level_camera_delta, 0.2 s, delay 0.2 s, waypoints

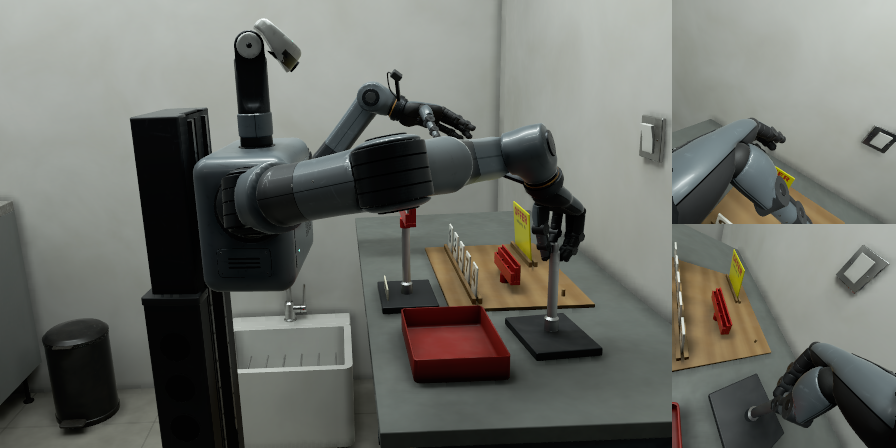R 373 363 1100, -5 100 -4, 81 6 58, 2, tips 19 35 123, 24 47 122, 6 60 126, -13 49 121. L 274 198 1547, 53 55 -65, -78 0 -63, 96, tips 17 13 122, 29 -106 124, 6 -107 125, -18 -107 121. Base. Camera 1384, -1 26 97, 100 5 0

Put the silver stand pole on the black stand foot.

R504500494500597501501t499500500i500501500m500500499r500501500 L501500498500500500500
